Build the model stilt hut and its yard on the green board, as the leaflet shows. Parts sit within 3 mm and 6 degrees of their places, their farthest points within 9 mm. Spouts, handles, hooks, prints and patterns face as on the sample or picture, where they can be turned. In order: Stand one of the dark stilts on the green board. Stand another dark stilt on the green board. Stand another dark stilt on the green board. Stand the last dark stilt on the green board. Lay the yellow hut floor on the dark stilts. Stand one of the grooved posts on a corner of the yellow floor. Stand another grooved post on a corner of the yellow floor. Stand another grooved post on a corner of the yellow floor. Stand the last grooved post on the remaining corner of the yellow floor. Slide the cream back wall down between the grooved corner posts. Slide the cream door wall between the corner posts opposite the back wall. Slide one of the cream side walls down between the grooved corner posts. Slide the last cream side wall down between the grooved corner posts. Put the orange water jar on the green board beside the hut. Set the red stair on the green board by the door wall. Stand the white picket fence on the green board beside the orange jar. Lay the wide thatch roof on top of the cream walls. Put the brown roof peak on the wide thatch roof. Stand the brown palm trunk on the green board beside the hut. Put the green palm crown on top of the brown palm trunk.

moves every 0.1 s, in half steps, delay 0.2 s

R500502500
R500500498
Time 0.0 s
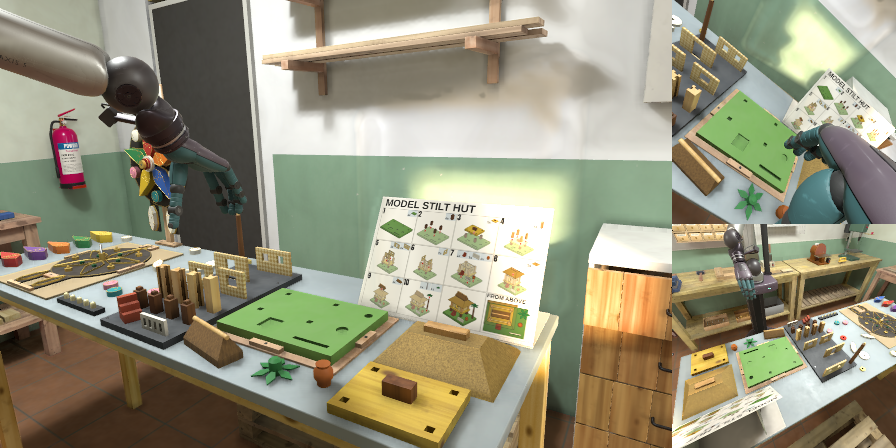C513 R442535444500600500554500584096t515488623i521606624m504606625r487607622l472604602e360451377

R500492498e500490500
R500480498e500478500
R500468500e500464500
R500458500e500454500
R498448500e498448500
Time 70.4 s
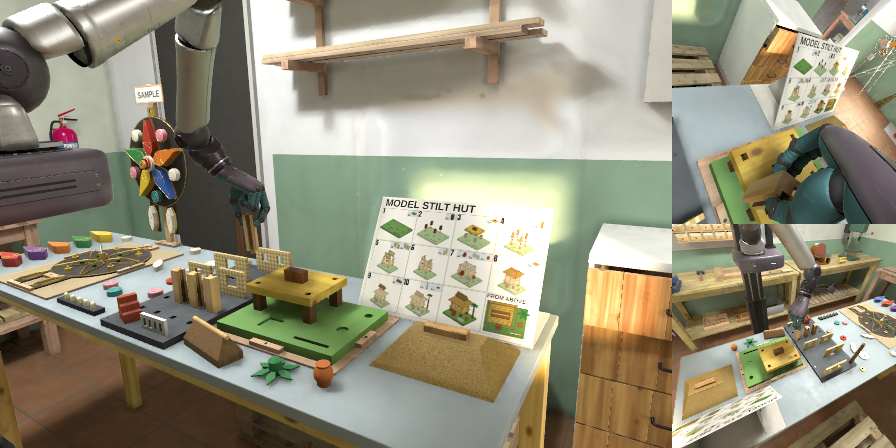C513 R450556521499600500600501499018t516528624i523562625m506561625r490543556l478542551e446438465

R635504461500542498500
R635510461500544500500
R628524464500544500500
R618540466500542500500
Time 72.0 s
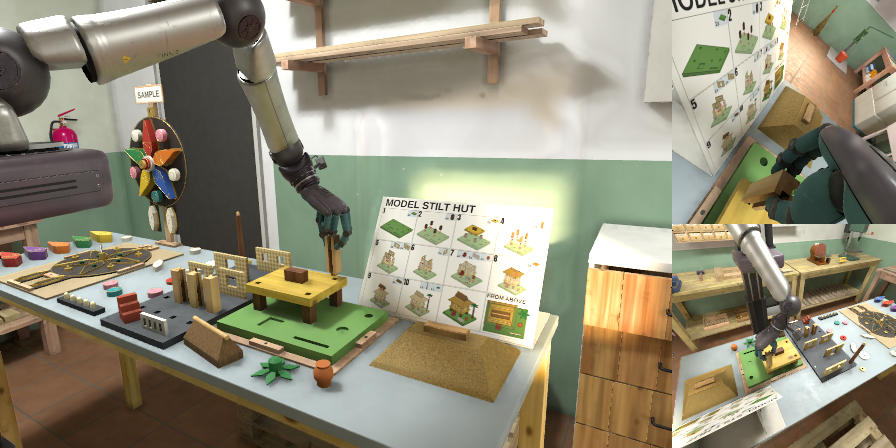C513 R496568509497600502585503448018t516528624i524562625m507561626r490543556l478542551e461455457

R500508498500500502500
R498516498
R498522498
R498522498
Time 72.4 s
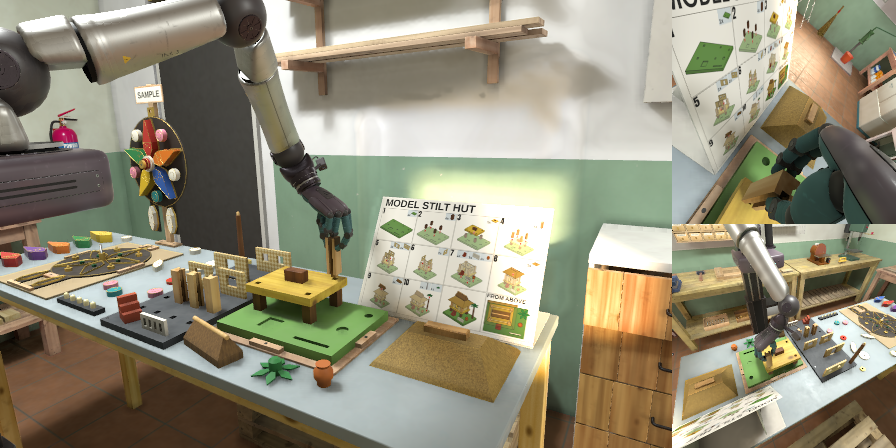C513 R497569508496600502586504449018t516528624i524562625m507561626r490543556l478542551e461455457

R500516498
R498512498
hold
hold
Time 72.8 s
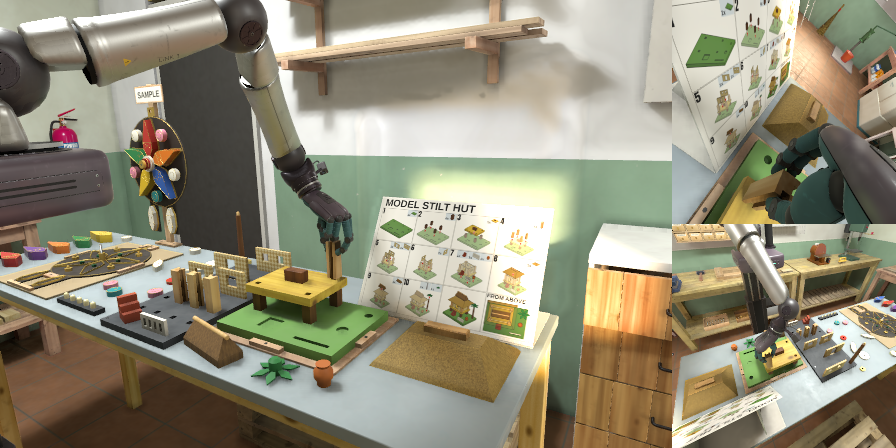C513 R497571508496600502586504449018t516529624i524562625m507561625r490543556l478542551e462457457

R496504497t500507498i499498499m499496498
R496502497t500499500i500499500m500499500
Rt500498500i500502500m500502500
Rt500497500i500504500m500504500
Rt500491500i500512500m500514500r500499502l500499501
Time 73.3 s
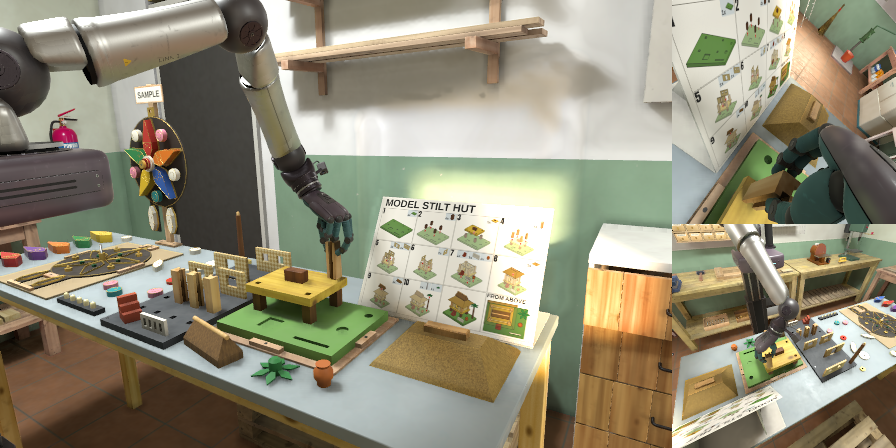C513 R497571508496600502586504449021t516526624i524563625m506561625r490543556l478542551e462457457

R498498498t499490500r500496504l501497503
R498484498t500495500m500508500r500499505l501498505
R500468498r500499503
R502454498t500502500r500501505l500500502
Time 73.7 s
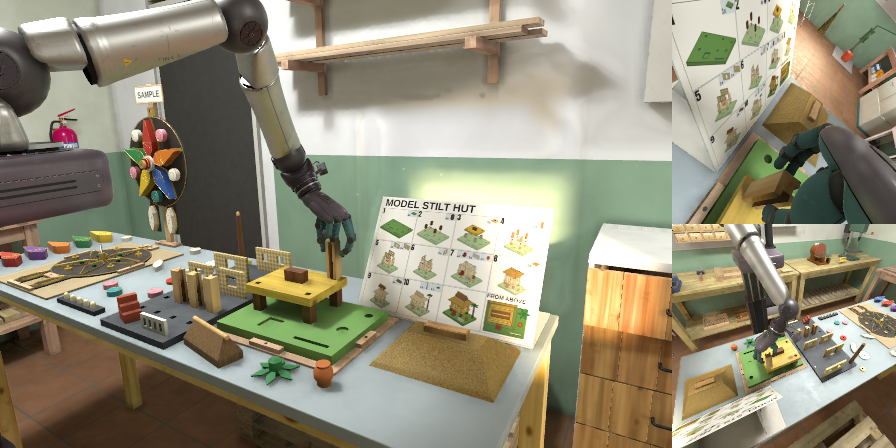C513 R496571508496600502586504449041t515518624i524573625m506574625r490541558l478539553e462457457

R505450497l500500502
R514462490
R523478481r500500502
R527500480l501500502
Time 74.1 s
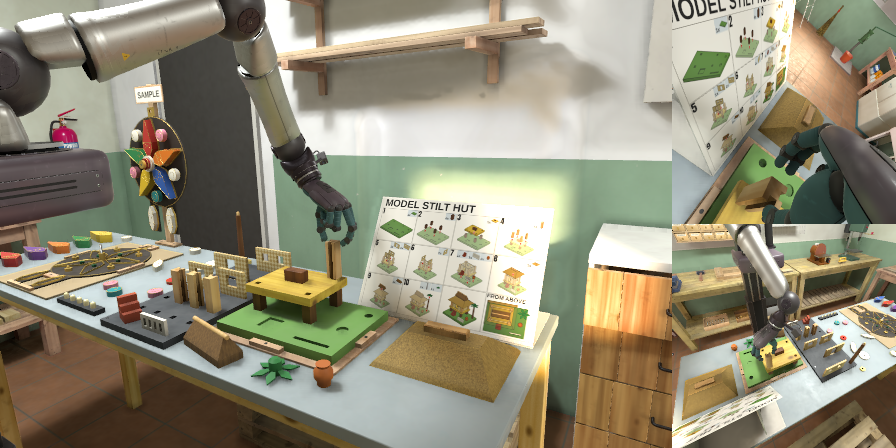C513 R497563508496600502586504449040t515519624i524575625m506574625r490541564l478539557e461451455

R525514481r500499501
R516524490r500499501
R507526493l500500501
R501526496
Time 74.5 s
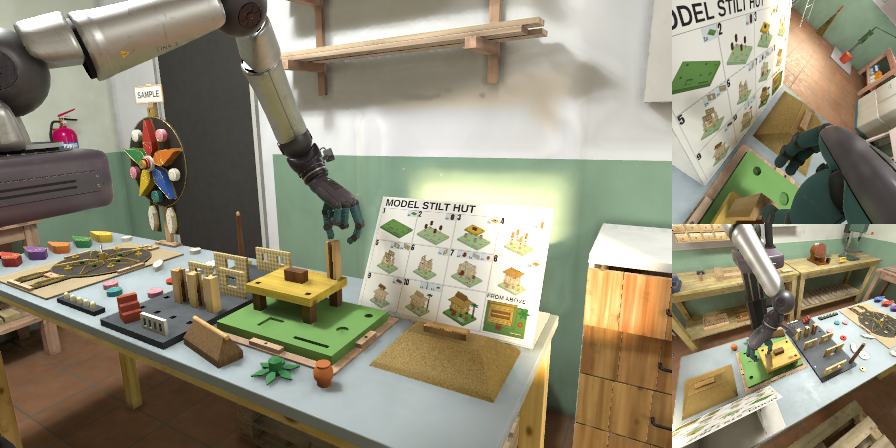C513 R501563505496600502586505449040t515519624i524575625m506574625r490541565l479539559e462451453

R497532495
hold
hold
R497516495
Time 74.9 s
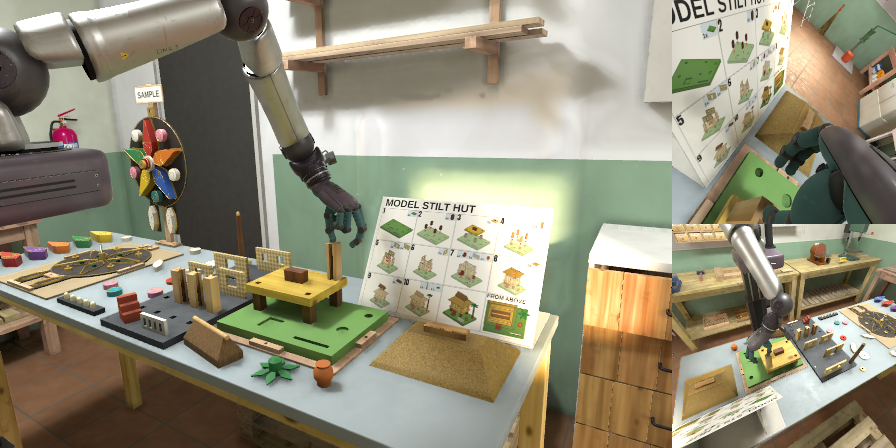C513 R502565505496600503586505449041t514519624i524575625m506574625r490540566l479539559e463453453

R499506496t501501501
R498494498
R498486498
R498486498
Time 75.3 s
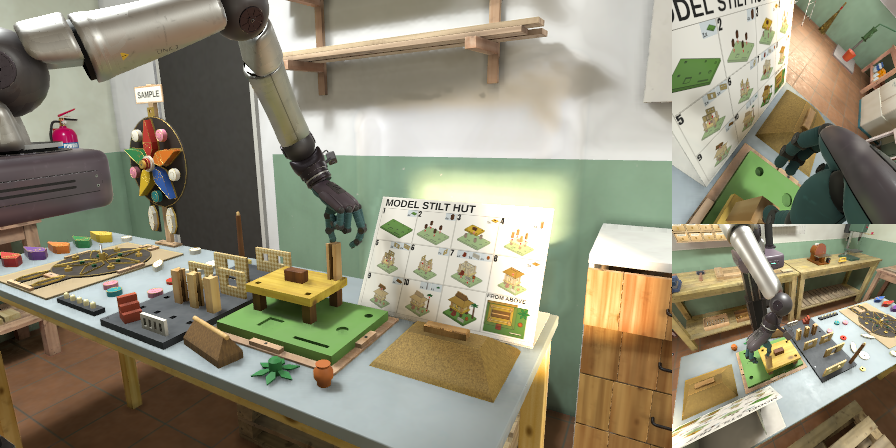C513 R502565505495600503586506449041t515519624i524575625m506574625r490540566l479539559e463453452

R498490498
R498496498
Rt500499500
hold
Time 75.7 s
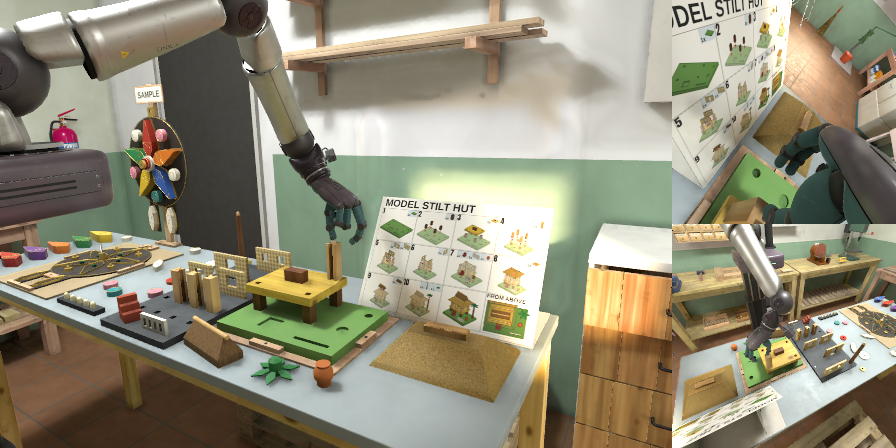C513 R502563505496600502586505449040t515520625i524575625m506574625r490540566l479539559e463452452

hold
R492488499500492498500
R480476501500482498500
R455472504500470498500
R433478505500462500500
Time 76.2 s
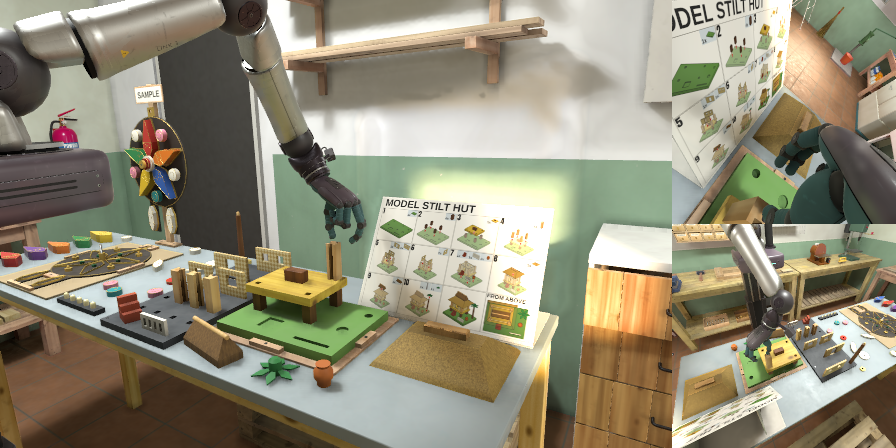C513 R502562505496600502587504451040t515519625i524575625m506574625r490540566l479539559e463451452

R414492506502456500500
R408502507502454500500
R406512507500454498500
R406516509500454498500
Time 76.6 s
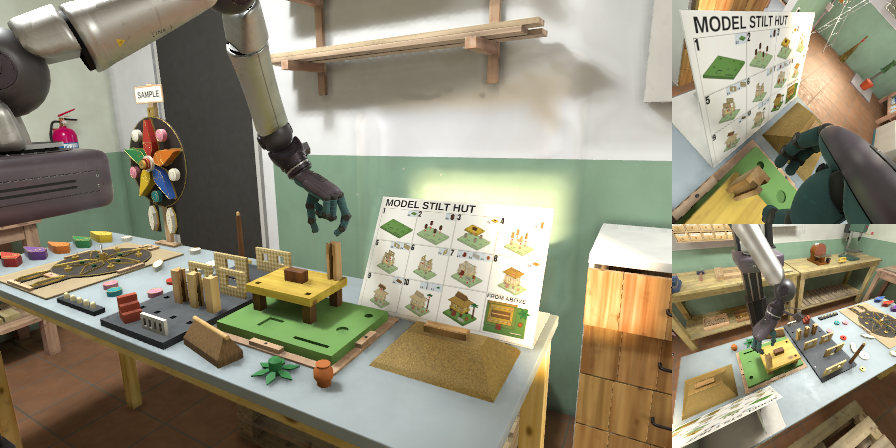C513 R489559506496600501597504474040t515519625i524575625m506574625r490540566l479539559e459441451

R408520509500454498500e486488512
R408522507500454500500
R408524507502454500500
R408524507500452500500
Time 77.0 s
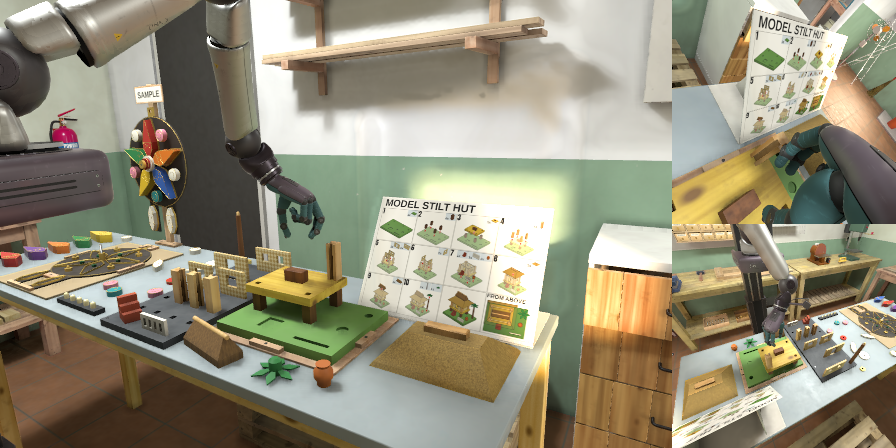C513 R473562508497600500600503501041t515519625i524575625m506574625r490540566l479539559e456439453

R408526507502452498500
R410526507500454498500
R410528507502454498500e495518523
R410530507500454500500e497522524
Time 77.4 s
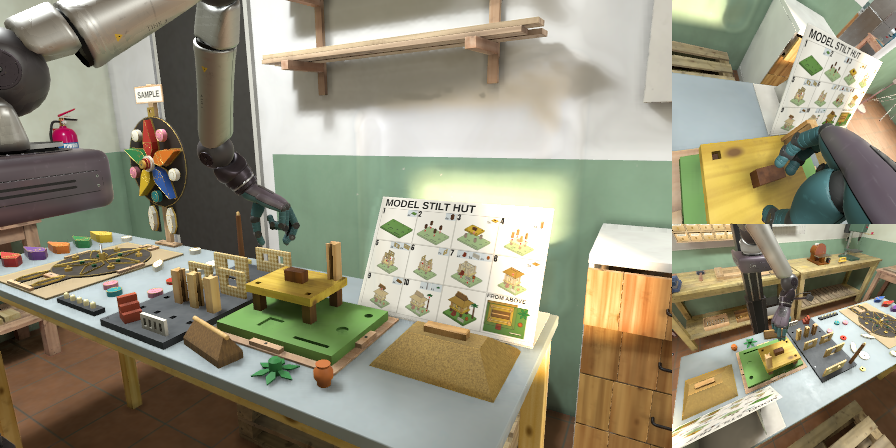C513 R460565509498600500597502525041t515519625i524575625m506574625r490540566l479539559e454439456

R410530507500454500500e499526524
R410530507500454500500
R410532507502452498500
R412534508502452498500
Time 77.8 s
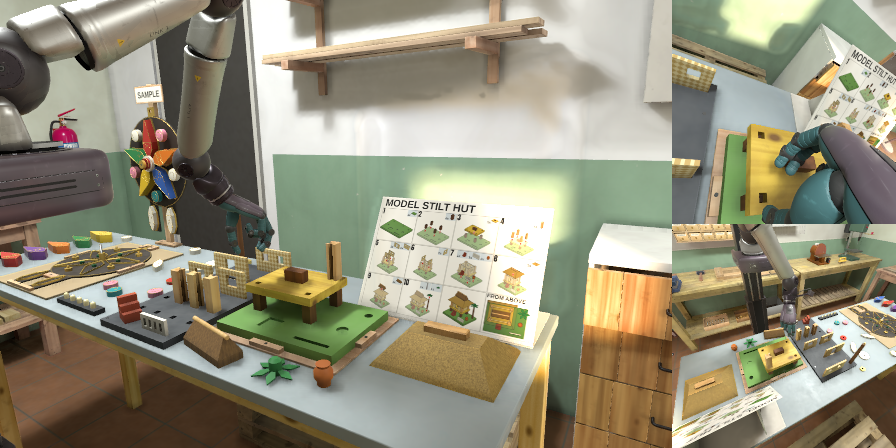C513 R443570511499600499585502553041t515519625i524575625m506574625r490540566l479539559e453443461

R412538506502452498500
R418540507500456500500
R431544504500460500500
R449546503500468500500e501550520
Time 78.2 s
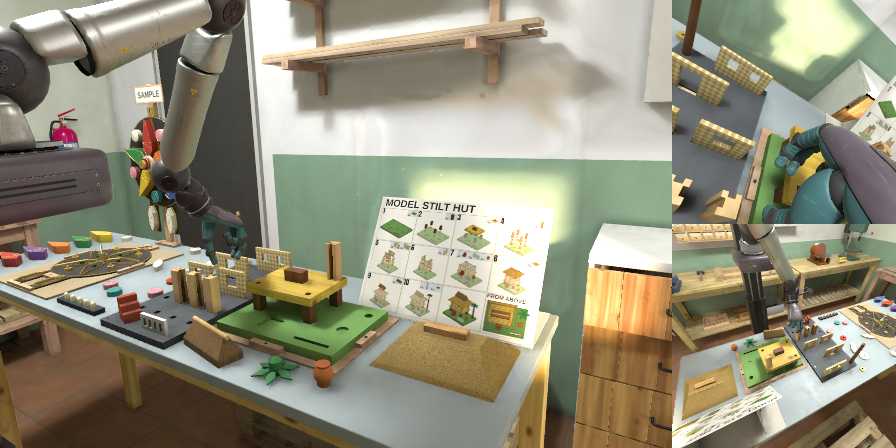C513 R430575512500600500569500572041t515519625i524575625m506574625r490540566l479539559e452447466

R470552500500480500500
R486554498
R496554499
R500548500
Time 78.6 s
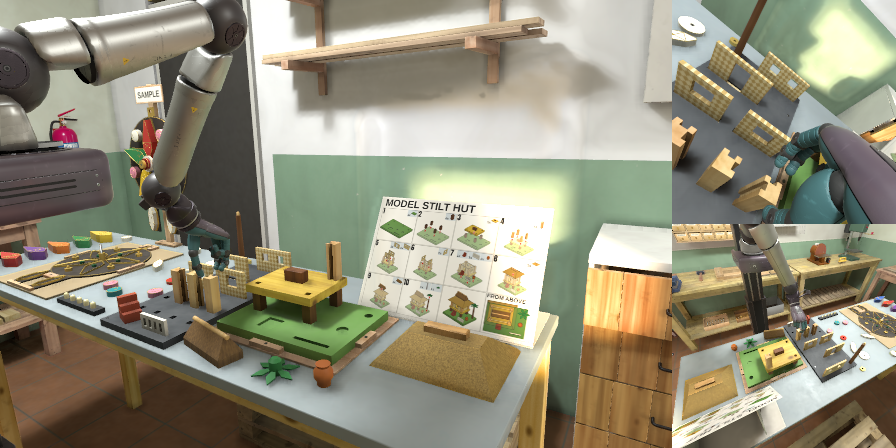C513 R422583512500600499556501583041t515519625i524575625m506574625r490540566l479539559e451455470

R500534498
R500518498
hold
hold
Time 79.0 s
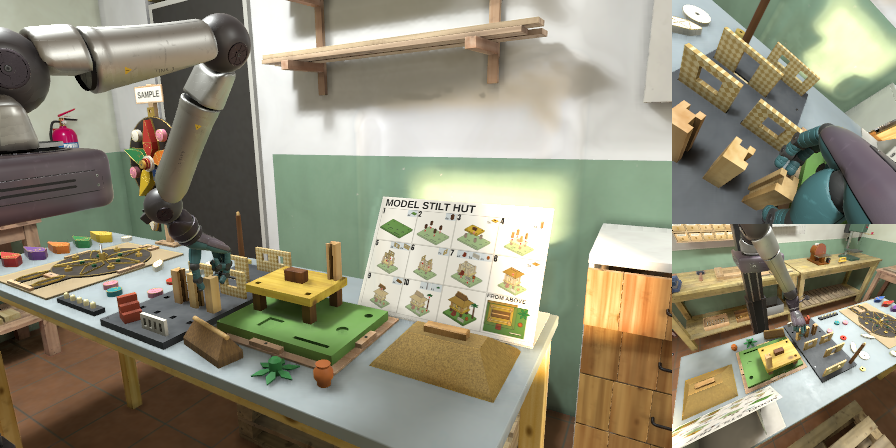C513 R422591513500600499556501583041t515519625i524575625m506574625r490540566l479539559e451464472

hold
Rt500505500i500495500m500495500
hold
Rt500505500i500495500m500495500
Rt500505500i500495500m500495500
Rt500505500i500495500m500495500
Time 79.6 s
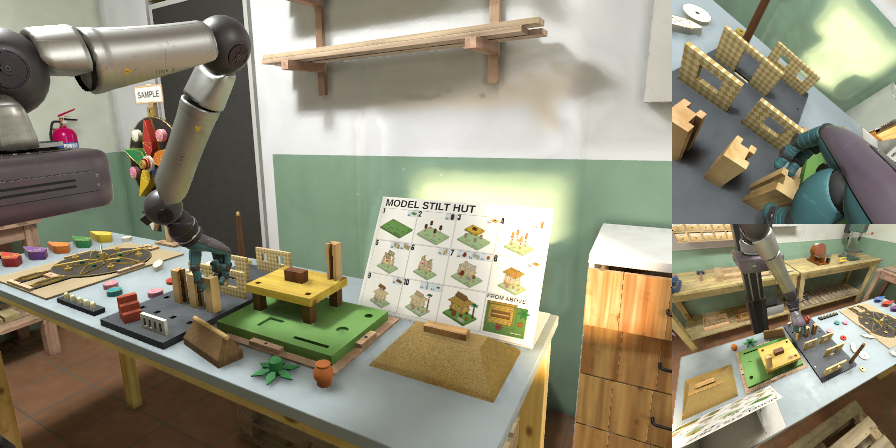C513 R422591513500600500556501583032t515523625i524570625m506570625r490540566l479539559e451464472

Rt500505500i500495500m500495500
Rt500505500i500495500m500495500
Rt500502500i499499500m500499500
Rt500507498i499498499m500497498r500500499l500500499
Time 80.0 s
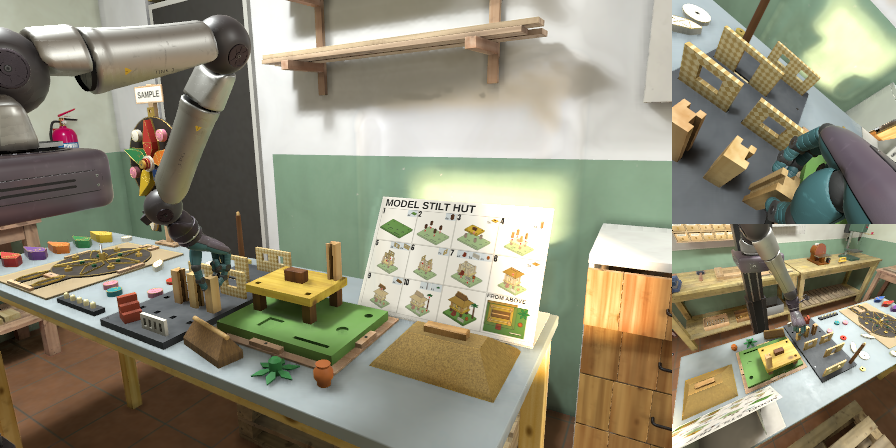C513 R422591513500600500556501583023t515527625i524565625m506565626r490540566l479539559e451464472

Rt501513496i499495498m500495497r500500497l500500497
Rt501515495i499493498m500493497l501500497
Rr500500497
R500494498t501514496i499492498m499493498r500500497l501501498
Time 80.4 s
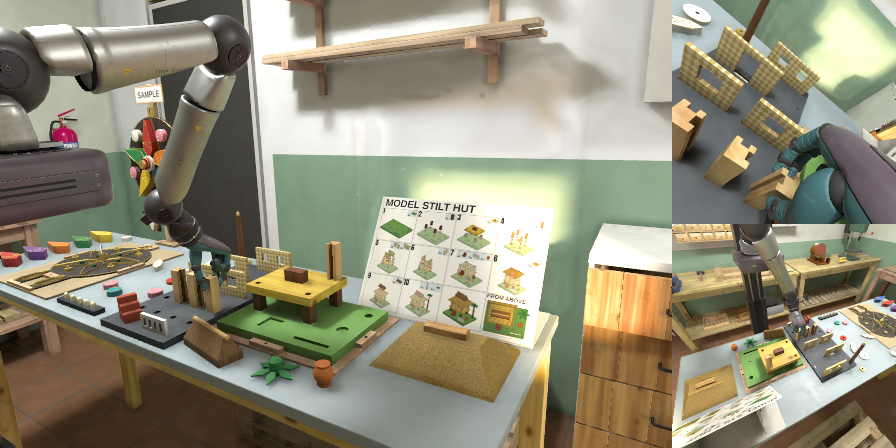C513 R422591513500600499556501583021t515529624i524565625m507565625r490540564l479539557e451464472

R500480498l501501498
R502458498r500500497l500500498
R505436497r500500497l500500498
R518416490e505414462
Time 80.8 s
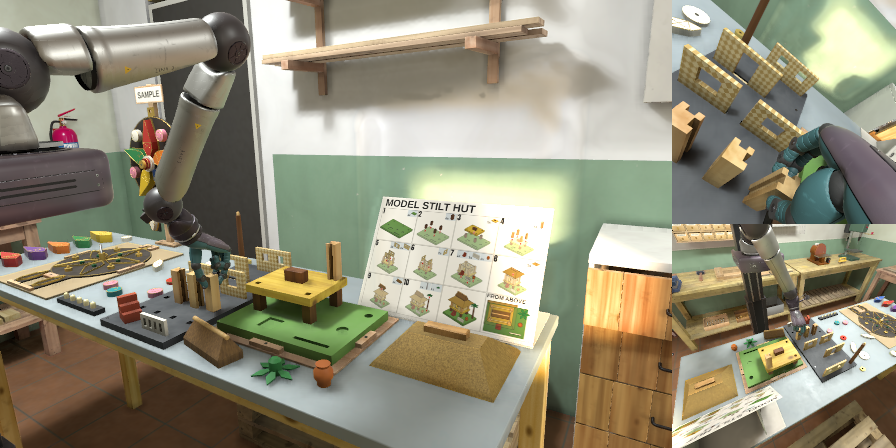C513 R422589513500600500556501583020t515529624i524564625m506564625r491540561l479540555e451463472

R537402483r499501498l500501498
R560402472
R582414461
R600436453r500501498l500501499
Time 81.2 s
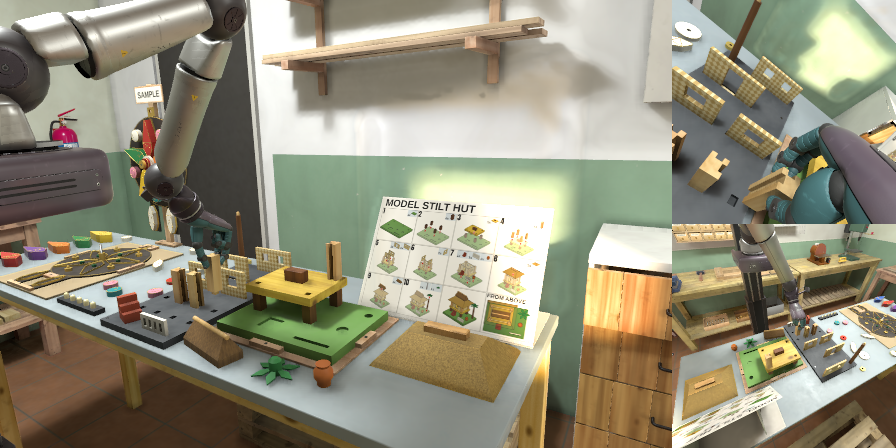C513 R427573511500600500556500583020t515529624i524564625m506564625r490541558l479540552e452445464

R612456449
R617474446500498500500e535462398
R621486446r500502499
R623496445
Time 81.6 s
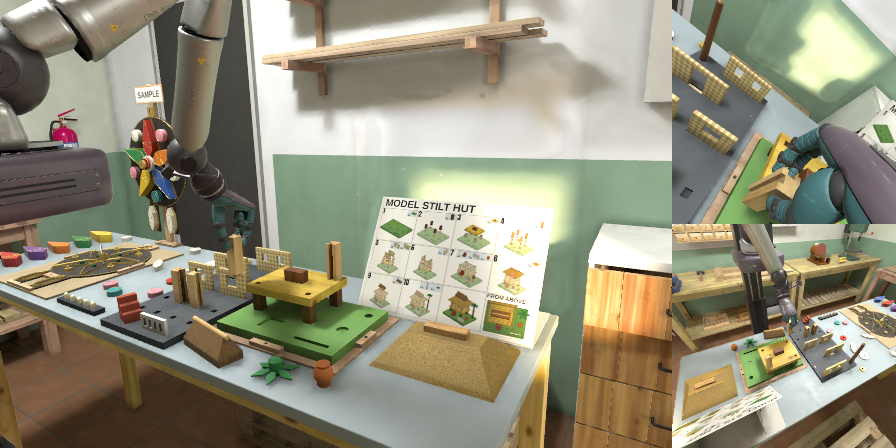C513 R442564504500600500556500583020t515529624i524564625m506564625r490541556l478541551e454434452

R623500445
R621506444
R619510446
R604518452
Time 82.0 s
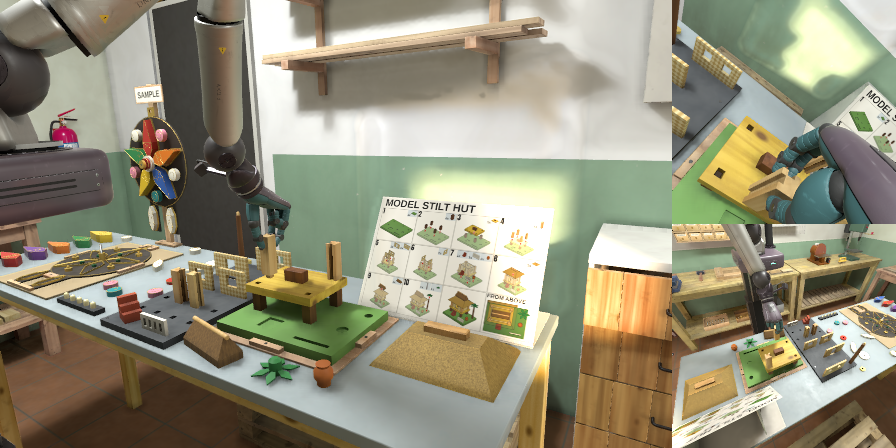C513 R465563494500600500555500584020t515529624i524564625m506564625r490543556l478541551e462432432

R580526463
R550526477
hold
hold
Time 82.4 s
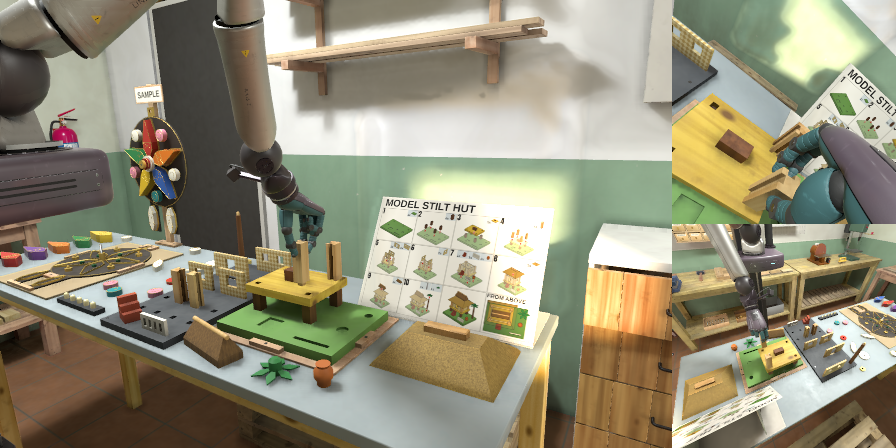C513 R480566487499600500555501584020t515529624i524564625m506564625r490543556l478541551e466436423

R498502498
R498502498
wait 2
R498508500502500500500t500514496m500492497
R498514500504500499500
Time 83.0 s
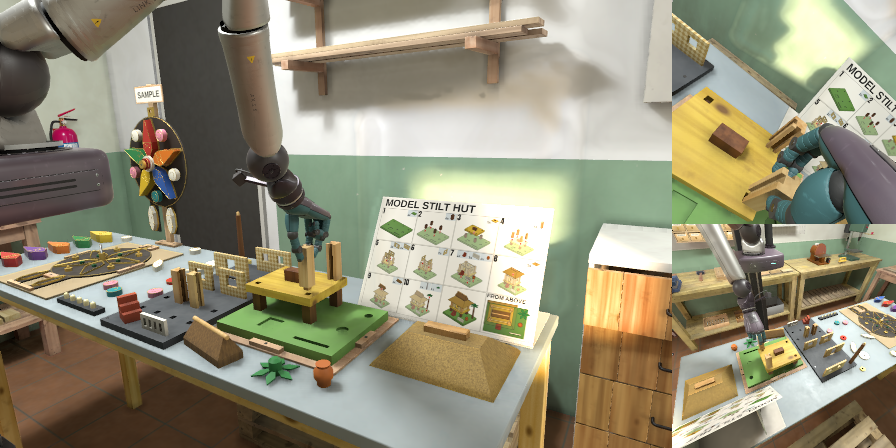C513 R481567487500600500555500584020t515529624i524564625m506564625r490543556l478541551e467437422

R498520500e517530480
R500522498e514528486
R498522500
R500520500
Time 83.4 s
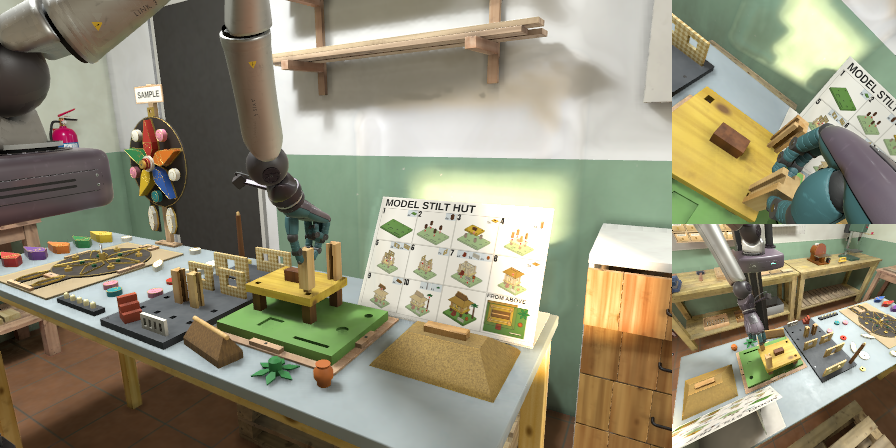C513 R481569487500600501555499584020t515529624i524564625m506564625r490543556l478541551e469440420

hold
R498510498
hold
hold
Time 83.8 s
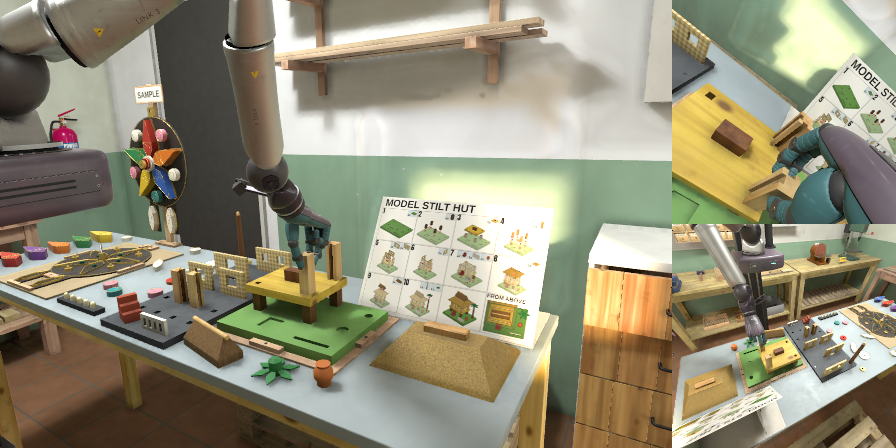C513 R481571487500600502555499584020t515529624i524564625m506564625r490543556l478541551e470443420

hold
Rt501510498i499495499m500494498
R498502500t500503499i500498499m500498499
Rt500499500i500501500m500501500
Rt500497500i500503500m500503500
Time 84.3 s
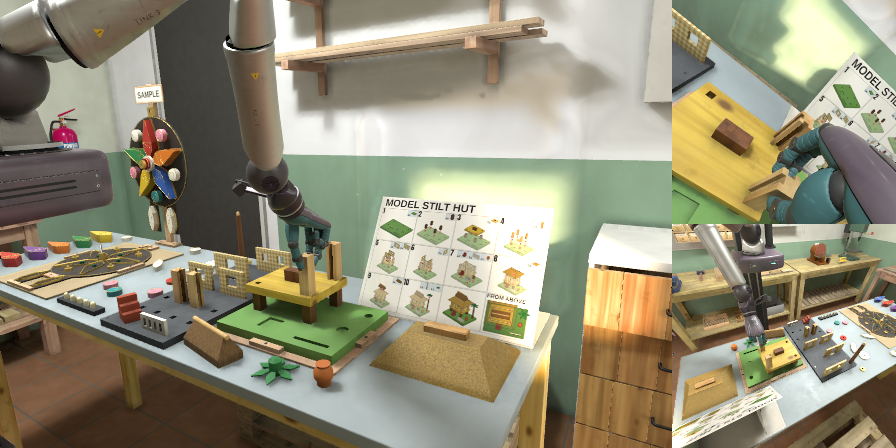C513 R481572487500600502555498584021t515529624i524564625m506564625r490543556l478541551e470443420

Rt500496500i500505500m500505500
R500498498t500491500i500509500m500509500r500498504l500500503
R500484498t500493500l500499503
R500468500t501496500r500498507l501498506
R500454500m500501500r500500504
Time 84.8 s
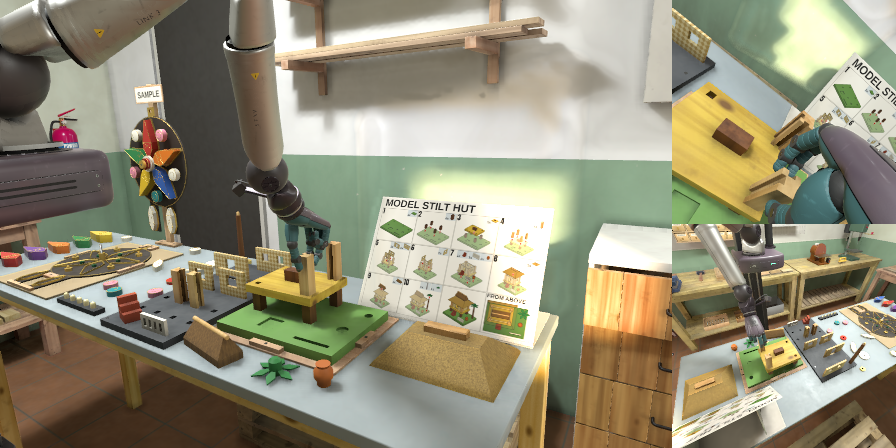C513 R481572487500600502555499584036t514521624i524572625m506572625r490542558l478541553e470443420

R501452504r500500504l500500503
R508462513l500500502
R515478522r500500502
R520496529
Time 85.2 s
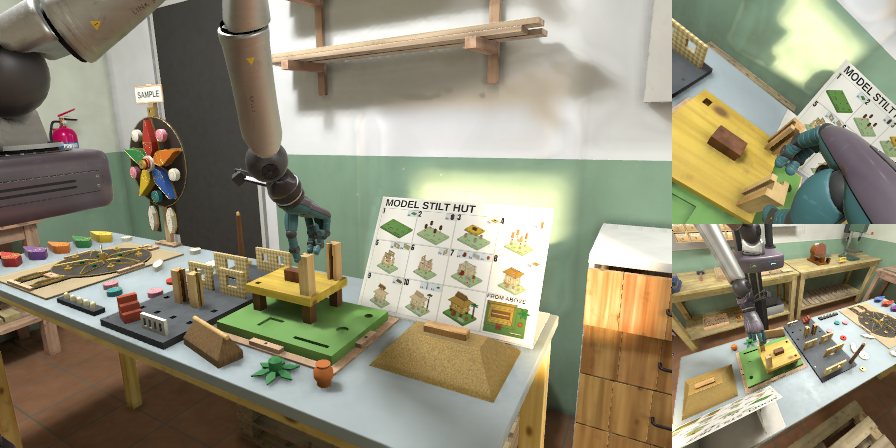C513 R482565487500600502555498584041t515519624i524574625m506575625r490541563l479539557e467437419

R518508527r500499501l500500501
R514520518r500499501
R505526509
R502528502
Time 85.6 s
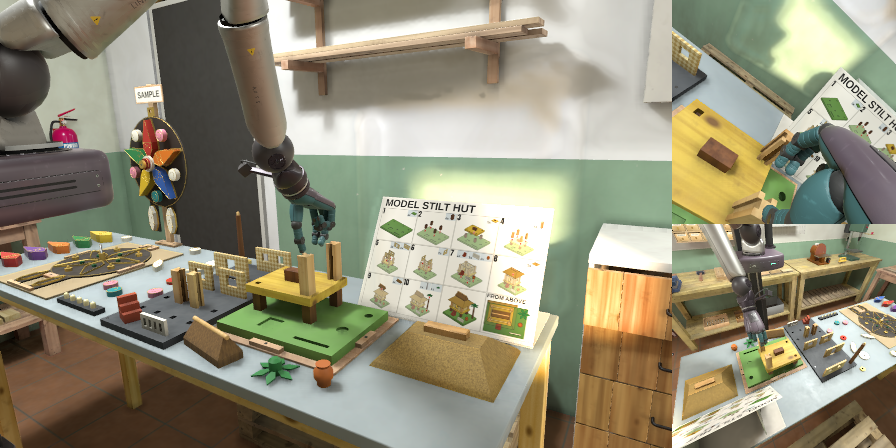C513 R485563491500600502555499584041t515519624i524575625m506574625r490541565l478539559e466435423

R498528500
R498528498
hold
R498518498t499502501
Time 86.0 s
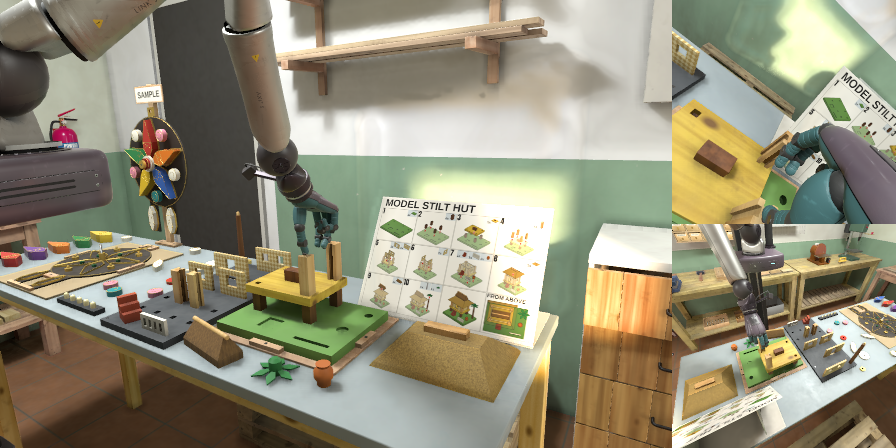C513 R486565493500600501555499584041t515518624i524575625m506574625r490540566l478539559e466437425

R496506499
R496496499
R498488500t499502501
R498486500
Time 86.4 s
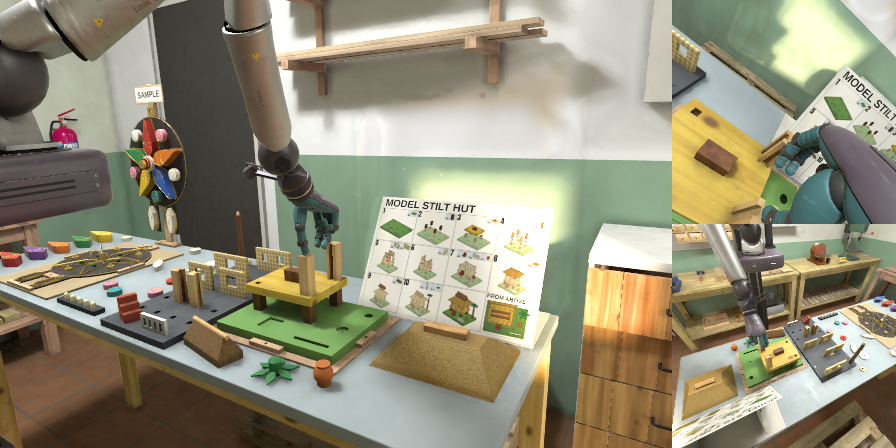C513 R486565493499600500555500584041t515518624i524575625m506574625r490540566l478539559e466436426

hold
Rt500499499
hold
hold
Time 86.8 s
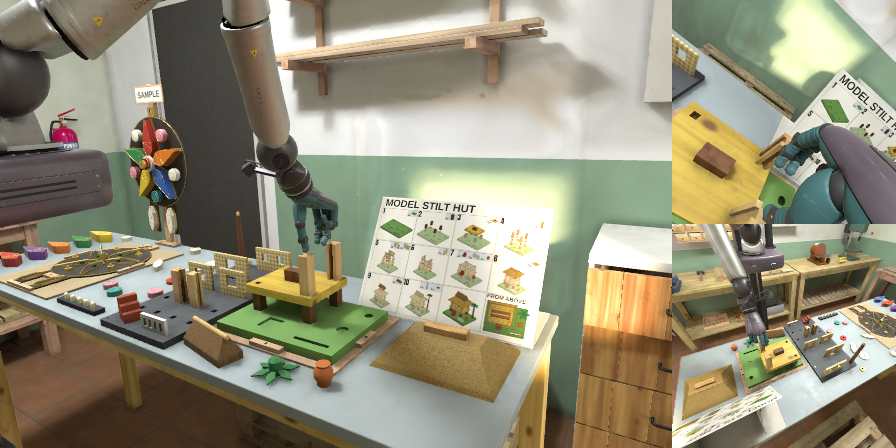C513 R485563493500600501555499584039t515520625i524575625m506574625r490540566l478539559e465435425

hold
R479494505
R456490514
R419494529e480482544
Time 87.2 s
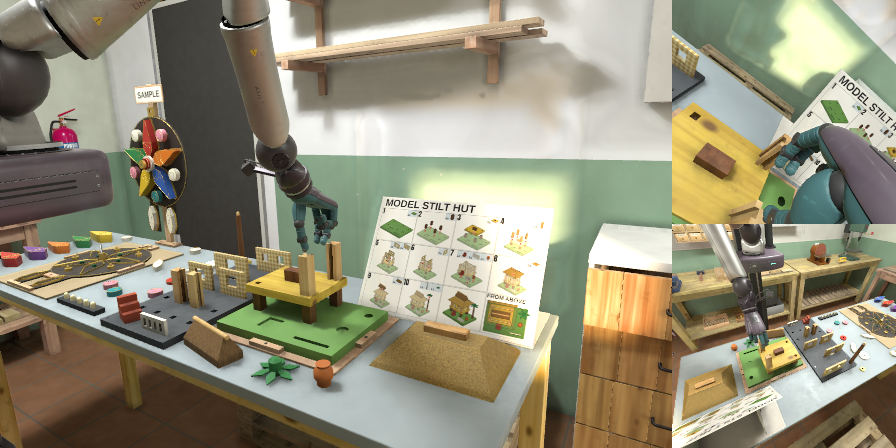C513 R485562493500600502555499584040t514519624i524575625m506574625r490540566l478539559e465435425

R393506539e479490564
R376516545e479502580
R370524546498500502500e475510589
R368528546
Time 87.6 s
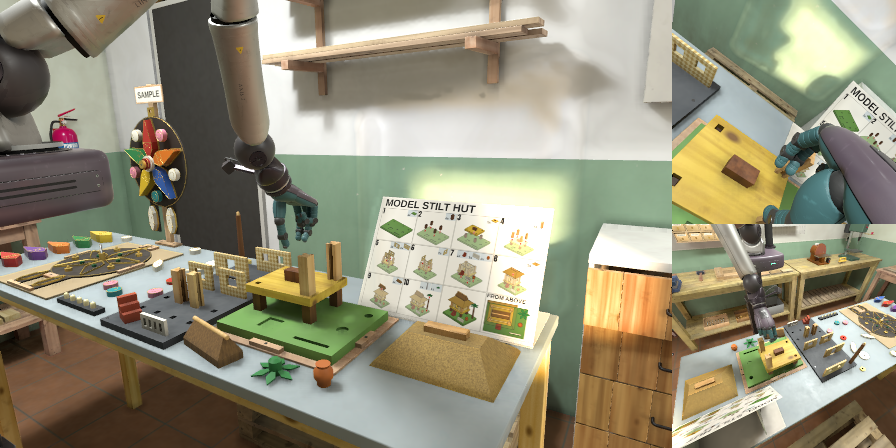C513 R472562498500600502555498584040t514519624i524575625m506574625r490540566l478539559e462433431

R368530548
R368532548
R370534548e464540600
R370536546e460546597
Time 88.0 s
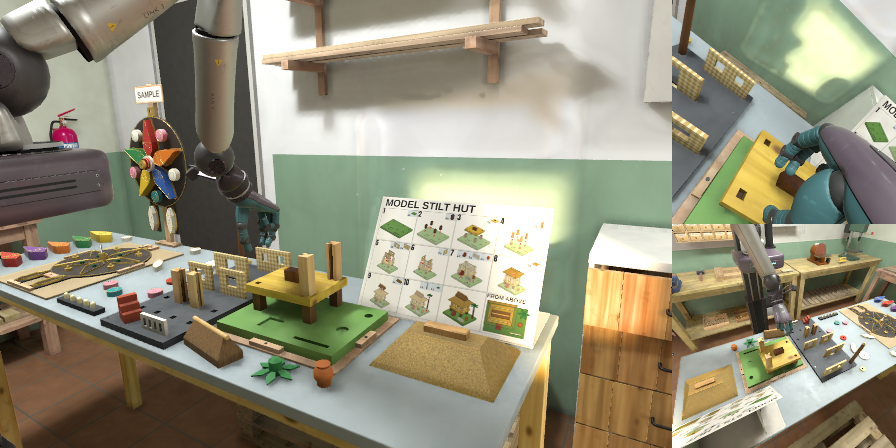C513 R450566506500600501555500584040t514519624i524575625m506574625r490540566l478539559e458435446

R370538546e454552597
R372542547498500500500e448556596
R377546543
R394550537
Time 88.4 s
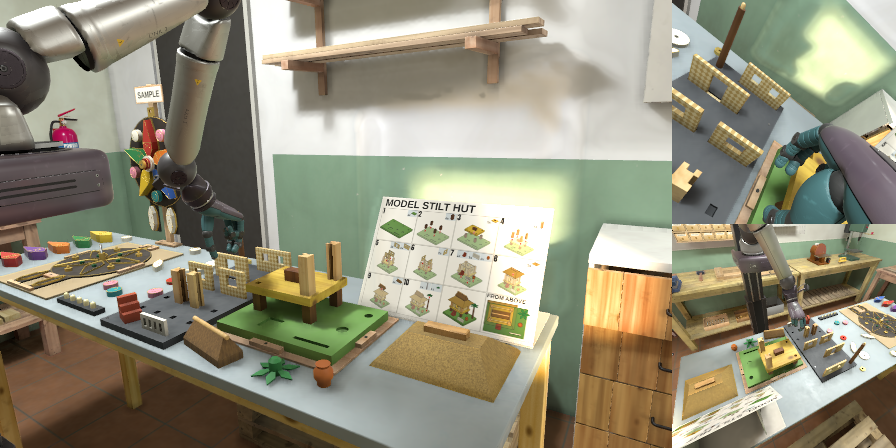C513 R426573515500600500555500584040t514519624i524575625m506574625r490540566l478539559e449445467

R415556528
R449558517
R477560507
R494556499
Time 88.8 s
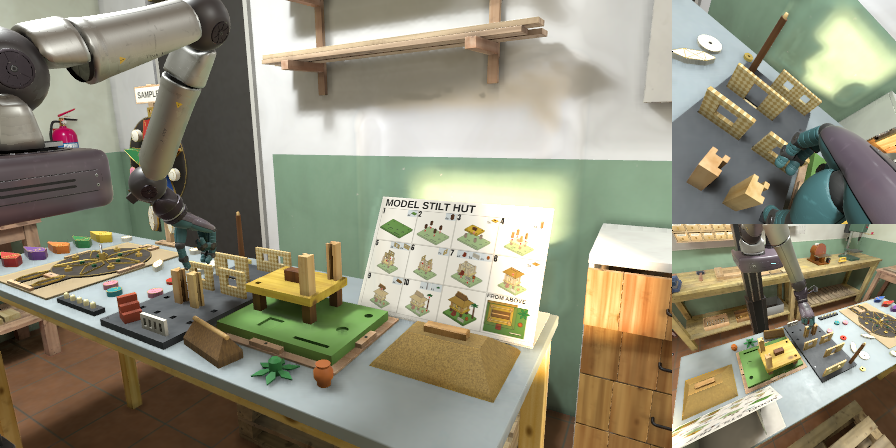C513 R411581520500600499555501584040t514519624i524575625m506574625r490540566l478539559e442453477

R500552498e505550509
R500534498
hold
R500506498
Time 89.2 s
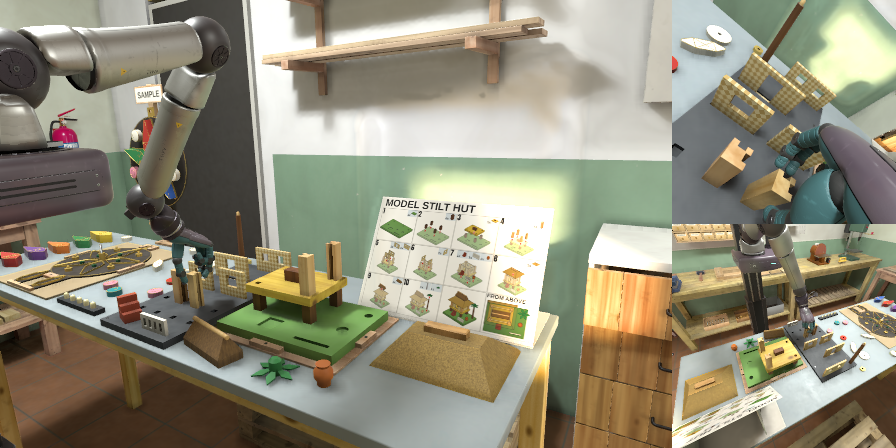C513 R409590521500600499555501584040t514519624i524575625m506574625r490540566l478539559e440464481

hold
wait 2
R500500498t501504500i500495500m500495500
hold
Rt500504500i500495500m500495500
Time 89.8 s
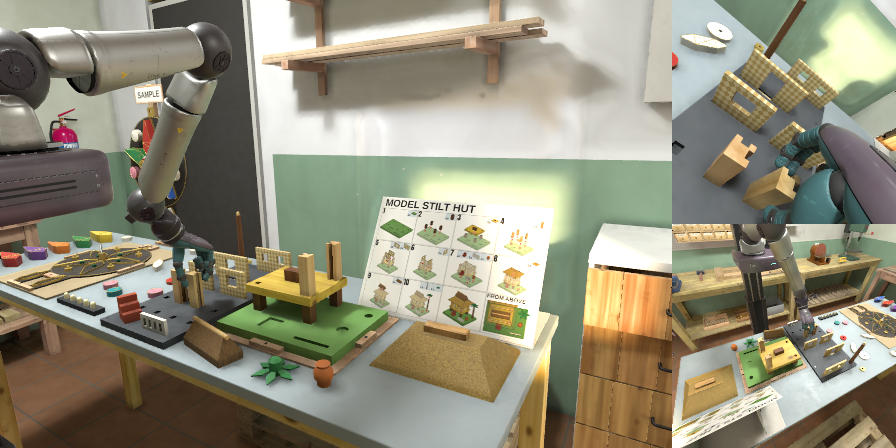C513 R409591521500600500555500584040t514519624i524575625m506574625r490540566l478539559e440465481

Rt500503500i500495500m500495500
Rt500503500i500495500m500495500
Rt500503500i500495500m500495500
Rt500504500i500495500m500495500
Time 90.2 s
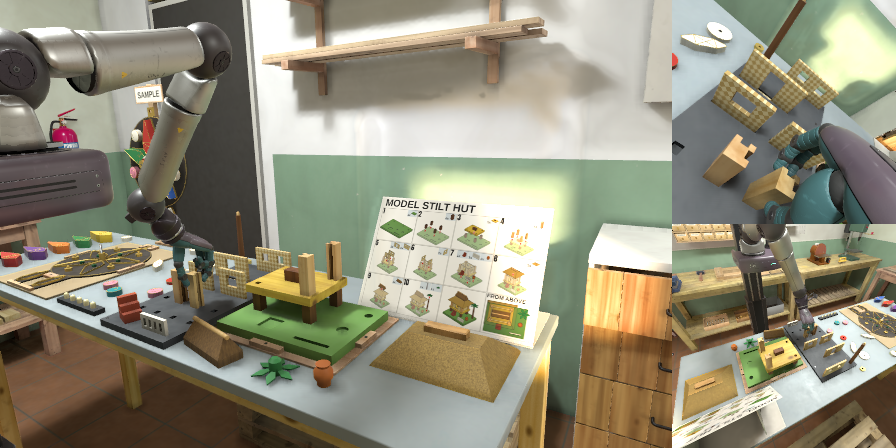C513 R409591521500600500555500584030t515523624i524568625m506568625r490540566l478539559e440465481

Rt500504500i500495500m500495500
Rt500501500i500499500m500499500
Rt500506499i499498499m500498499r500500499l501500499
Rt501512497i499496498m500495497r500500497l501500497
